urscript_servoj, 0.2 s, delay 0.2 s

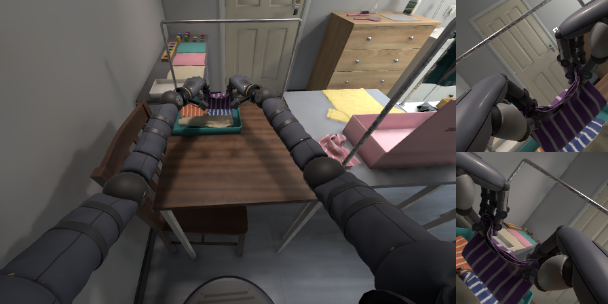R joints 59 8 -33 49 53 -24 -21, 833 -63 944, 59 30 -75, 67 35 66, 0, tips 15 38 125, 21 52 126, 3 51 126, -13 47 122, -27 49 109. L joints 57 0 -20 49 40 -27 -22, 832 39 944, 59 -28 -76, -68 33 -66, 0, tips 16 -41 123, 22 -54 126, 4 -54 125, -13 -48 122, -27 -51 110. Torso joints 637. Base. Head -4 48. Camera 129 -6 1347, 67 -5 -74, -7 -100 0
servoj([1.0299, 0.1378, -0.5734, 0.8562, 0.9227, -0.4160, -0.3652]) # right
rq_move(255) # right
set_thumb([0.015, 0.038, 0.125]) # right
set_index([0.021, 0.052, 0.126]) # right
set_middle([0.003, 0.051, 0.126]) # right
set_ring([-0.013, 0.047, 0.122]) # right
set_little([-0.027, 0.049, 0.109]) # right
servoj([0.9868, 0.0030, -0.3574, 0.8541, 0.6969, -0.4732, -0.3902]) # left
rq_move(255) # left
set_thumb([0.016, -0.041, 0.123]) # left
set_index([0.022, -0.054, 0.126]) # left
set_middle([0.004, -0.054, 0.125]) # left
set_ring([-0.013, -0.048, 0.122]) # left
set_little([-0.027, -0.051, 0.110]) # left
set_torso([0.637])
set_base([0.000, 0.000, 0.0000])
set_head([-0.0710, 0.8385])

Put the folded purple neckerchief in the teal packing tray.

servoj([1.0209, 0.1432, -0.5691, 0.8828, 0.8970, -0.4253, -0.3406]) # right
set_thumb([0.016, 0.055, 0.119]) # right
set_index([0.020, 0.041, 0.122]) # right
set_middle([0.004, 0.046, 0.124]) # right
set_little([-0.027, 0.050, 0.109]) # right
servoj([0.9768, 0.0054, -0.3540, 0.8807, 0.6787, -0.4845, -0.3738]) # left
set_thumb([0.017, -0.052, 0.119]) # left
set_index([0.021, -0.046, 0.123]) # left
set_middle([0.004, -0.052, 0.124]) # left
set_ring([-0.013, -0.049, 0.122]) # left
set_little([-0.027, -0.051, 0.109]) # left
set_base([0.093, 0.000, -0.0003])
